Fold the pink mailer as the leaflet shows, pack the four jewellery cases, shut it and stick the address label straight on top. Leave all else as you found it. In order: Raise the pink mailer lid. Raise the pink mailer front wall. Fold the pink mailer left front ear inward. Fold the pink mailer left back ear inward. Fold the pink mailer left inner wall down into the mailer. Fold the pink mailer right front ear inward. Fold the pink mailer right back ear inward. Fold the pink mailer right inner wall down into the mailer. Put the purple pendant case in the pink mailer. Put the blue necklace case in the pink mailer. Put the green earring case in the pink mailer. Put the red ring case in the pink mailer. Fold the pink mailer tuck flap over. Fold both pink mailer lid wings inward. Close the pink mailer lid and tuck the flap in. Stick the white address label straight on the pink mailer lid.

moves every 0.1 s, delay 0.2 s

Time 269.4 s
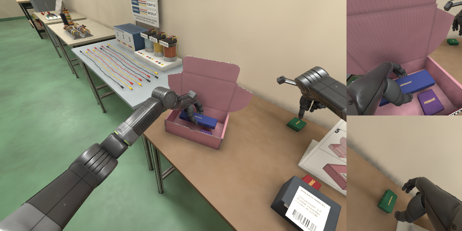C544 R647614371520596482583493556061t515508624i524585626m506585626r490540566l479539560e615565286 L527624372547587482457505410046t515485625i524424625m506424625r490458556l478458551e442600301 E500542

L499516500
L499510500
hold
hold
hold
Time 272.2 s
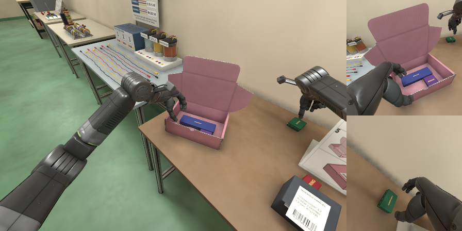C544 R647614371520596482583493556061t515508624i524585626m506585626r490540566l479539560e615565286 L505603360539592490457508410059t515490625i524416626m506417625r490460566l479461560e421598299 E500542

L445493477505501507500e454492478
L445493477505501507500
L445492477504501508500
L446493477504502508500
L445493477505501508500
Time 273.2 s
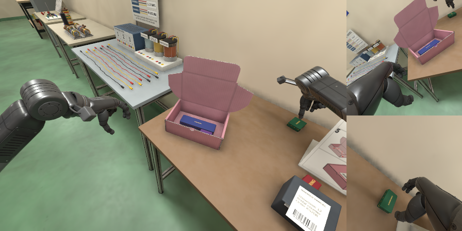C544 R647614371520596482583493556061t515508624i524585626m506585626r490540566l479539560e615565286 L451596339515599507452513413059t515490625i524416626m506417625r490460566l479461560e378589271 E500542

L477496490
L492499496500500501500
hold
hold
hold
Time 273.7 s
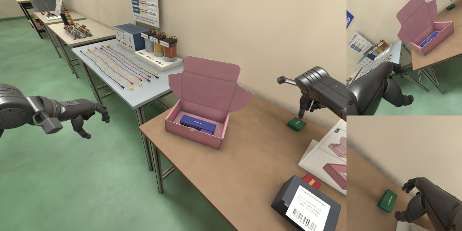C544 R647614372520596482583493556061t515508624i524585626m506585626r490540566l479539560e615565287 L435594333507599512450514415059t515490625i524416626m506417625r490460566l479461560e368579256 E500542

hold
R501504500t500497500i500503500m500503500
R502511501t500492500i500509500m500508500
R502515501t500489500i500511500m500511500
R502515501
R502515501
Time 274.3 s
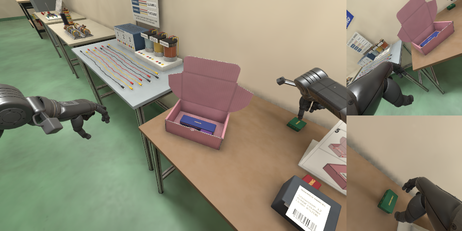C544 R648616372520596482583493556068t515505624i524589626m506588626r490540566l479539560e614566287 L435594333507599512450514415059t515490625i524416626m506417625r490460566l479461560e367579256 E500542

R502516501
R502517501e495504504
R501519501
R500521500
R499520498
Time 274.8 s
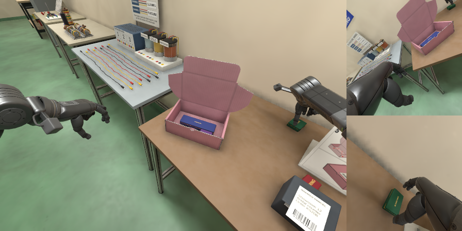C544 R649625373520596482583493556084t515497624i524596626m506596626r490540566l479539560e612569289 L435594333507599512450514415059t515490625i524416626m506417625r490460566l479461560e367579256 E500542

R499513499
hold
hold
hold
R500502499
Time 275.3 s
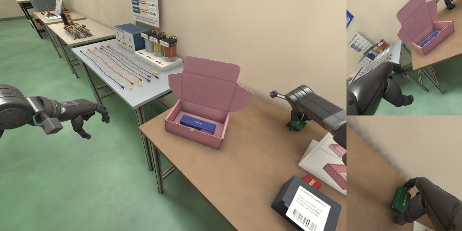C544 R649633373520596482583493556084t515497624i524596626m506596626r490540566l479539560e610572290 L435594333507599512450514415059t515490625i524416626m506417625r490460566l479461560e367579255 E500542

R500505499
hold
R500503498
hold
hold
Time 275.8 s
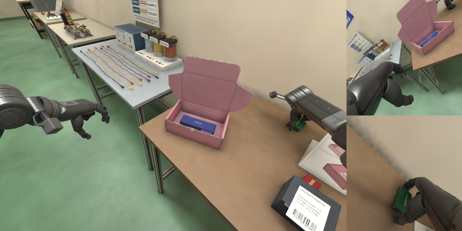C544 R649634373520596482583493556084t514497624i524596626m506596626r490540566l479539560e610573290 L435595333507599512450514415059t515490625i524416626m506417625r490460566l479461560e368579256 E500542

Rt501505500i500496500m500496500
hold
Rt501505500i500496500m500495500
Rt501507501i500496500m500495500
R502502499t502507501i500496500m500495500
Ri500496500m500495500
Ri500496500m500495500
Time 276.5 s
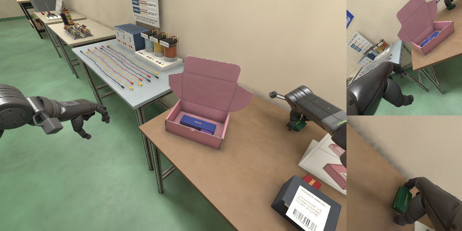C544 R649634373519596482583494556077t513499624i524591626m506591626r490540566l479539560e610573290 L435595333507599512450514415059t515490625i524416626m506417625r490460566l479461560e368579256 E500542

Ri500496500m500495500
Ri500496500m500495500
Ri500496500m500495500
Rt502502501i500496500m500495500
Ri500495500m500500499
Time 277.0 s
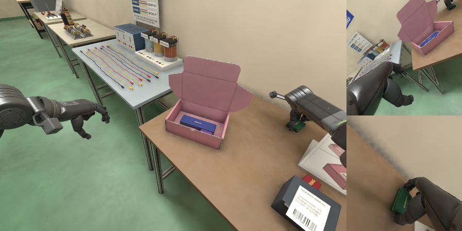C544 R649634373519596482583494556071t513499624i524585626m506584626r490540566l479539560e610573291 L435594333507599512450514415059t515490625i524416626m506417625r490460566l479461560e368579256 E500542

Ri500495500
Rt501501501i500500499m500499500
Rt502510501i500497500m500494500r500500499l500500499
Rt502519501i499493500m500491499r500500497l501500497
Rt502525500i499490499m500489497
Rr500500497l501501497
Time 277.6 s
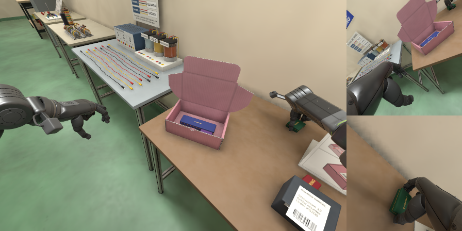C544 R649634373519596482583494556068t513498625i524581625m506581625r490540566l479539560e610573291 L435594333507599512450514415059t515490625i524416626m506417625r490460566l479461560e368579256 E500542

R502499499i499491499r500500497l501501497
R502492499t503524500
R501480498t503524500i499491499r500500497l500500498
R499464498l500500498
R489457493500499499500t501523500m499490498r500501497l500500498
